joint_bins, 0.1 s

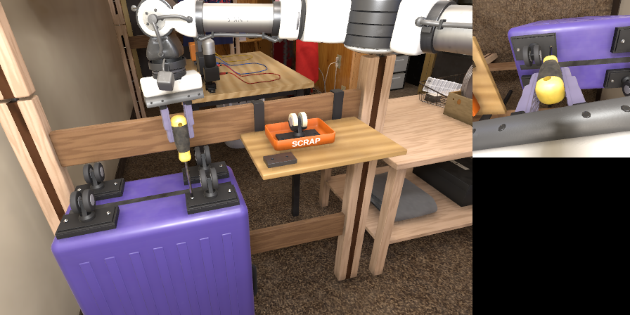R joints 41 92 -86 58 -90 95 -113, 885 -142 846, -1 0 -100, 77 64 -1, 32. Torso joints 543. Base. Camera 568 364 1101, 32 -82 -48, -94 -32 -7

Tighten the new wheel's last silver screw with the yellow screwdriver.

129 128 128 129 128 128 165 55 128 128 128 128
